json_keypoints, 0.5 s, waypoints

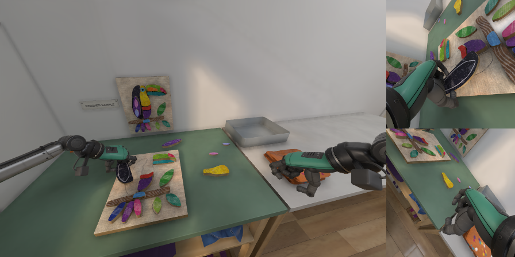R 435 -270 949, 0 0 -100, 77 64 0, 23, tips 17 21 107, 16 73 107, 6 43 74, -10 41 66, -21 39 59. L 570 332 859, 20 14 -97, -55 84 1, 30, tips 15 -16 108, 16 -78 109, 6 -45 64, -10 -41 58, -21 -41 52. Base. Camera 168 4 1286, 87 4 -48, 4 -100 -1
{"right": {"points": [435.3, -270.1, 1068.8, 418.6, -283.7, 948.9, 451.4, -256.2, 948.8], "thumb": [16.6, 20.6, 106.9], "index": [16.5, 73.3, 107.5], "middle": [6.3, 43.5, 74.3], "ring": [-9.7, 40.7, 65.7], "little": [-21.5, 38.8, 59.4]}, "left": {"points": [546.0, 314.4, 974.9, 556.8, 352.6, 858.9, 584.0, 311.0, 858.4], "thumb": [15.4, -16.4, 108.2], "index": [15.8, -77.6, 108.6], "middle": [6.1, -44.7, 64.2], "ring": [-9.6, -41.5, 57.9], "little": [-21.3, -41.2, 52.3]}, "base": [0.0, 0.0, 0.000]}

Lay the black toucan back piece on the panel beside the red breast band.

{"right": {"points": [435.5, -270.3, 1068.5, 418.6, -283.9, 948.6, 451.6, -256.2, 948.5], "thumb": [16.6, 20.1, 106.9], "index": [16.2, 73.2, 107.4], "middle": [6.4, 43.4, 73.8], "ring": [-9.7, 40.7, 65.2], "little": [-21.5, 38.8, 59.3]}, "left": {"points": [543.8, 277.2, 964.2, 570.3, 299.0, 847.9, 575.6, 265.1, 847.8], "thumb": [15.4, -19.0, 107.8], "index": [15.7, -74.6, 108.1], "middle": [6.1, -44.7, 64.1], "ring": [-9.8, -40.8, 58.2], "little": [-21.0, -40.7, 52.7]}}
